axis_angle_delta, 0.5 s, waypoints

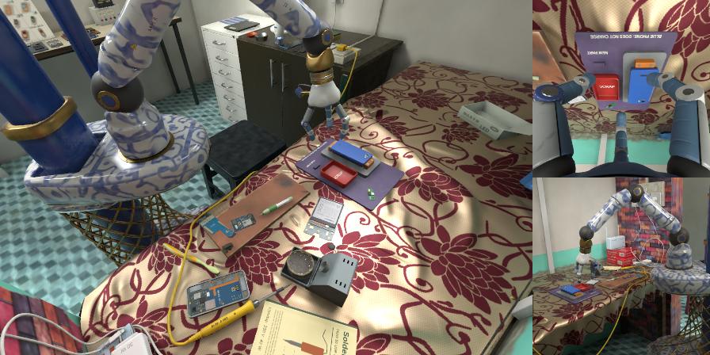R 601 7 113, 17 -19 -97, 97 19 13, 81, tips 0 -49 147, 42 24 147, -42 24 147. Base. Camera 407 -591 541, 0 71 -71, 100 -6 -6

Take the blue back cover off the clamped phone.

position: 0.0 0.0 0.0; rotation: -0.20 -0.98 0.03 0.1; gripper: 8.2; thumb: 0.0 0.0 0.0; index: 0.0 0.0 0.0; middle: 0.0 0.0 0.0
base: 2.2 -0.1 0.0
